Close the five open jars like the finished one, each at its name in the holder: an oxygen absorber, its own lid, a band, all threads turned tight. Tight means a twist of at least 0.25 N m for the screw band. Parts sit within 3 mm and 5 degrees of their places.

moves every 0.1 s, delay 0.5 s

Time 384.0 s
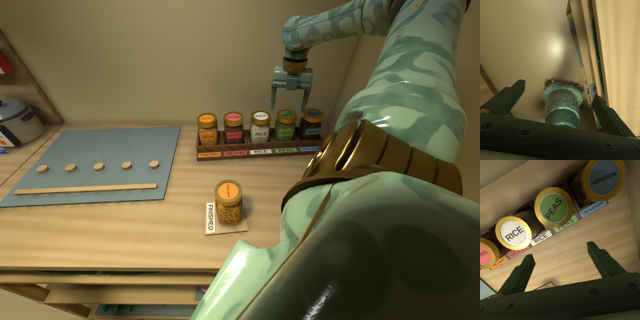C545 R537595404500600500598500479086e567515342 L366603261503600498550501586110e426574233 E441545

hold
hold
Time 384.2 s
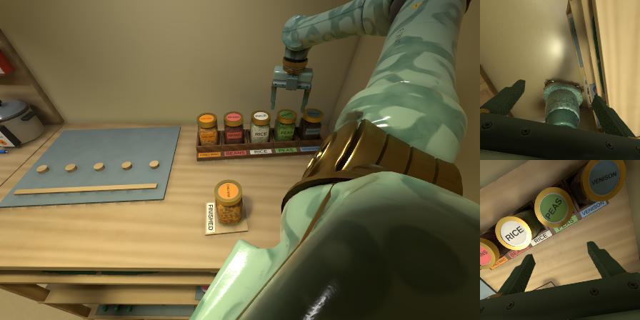C545 R537595404500600500598500479086e567515343 L366603261503600498550501586110e426574233 E441545

done
